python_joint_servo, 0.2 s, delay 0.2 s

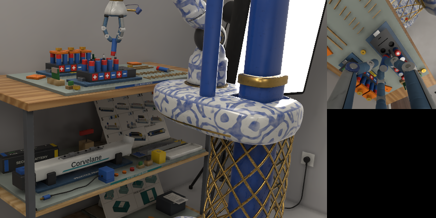R joints -69 39 -83 102 39 76 -134, 474 79 1036, 0 -1 -100, -35 94 0, 19, tips 0 -17 146, 16 7 146, -17 8 146. Torso joints 519. Base. Camera -839 1209 1186, 65 -72 -24, -73 -68 5
arm.servo_j([-1.203, 0.676, -1.447, 1.787, 0.689, 1.325, -2.341])
arm.gripper.move(0.019)
arm.move_thumb(0.000, -0.017, 0.146)
arm.move_index(0.016, 0.007, 0.146)
arm.move_middle(-0.017, 0.008, 0.146)
torso.move(0.519)
base.move(0.000, 0.000, 0.000)

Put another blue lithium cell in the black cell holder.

arm.servo_j([-1.315, 0.739, -1.497, 1.839, 0.647, 1.223, -2.284])
arm.gripper.move(0.005)
arm.move_index(0.011, 0.006, 0.144)
arm.move_middle(-0.011, 0.007, 0.144)
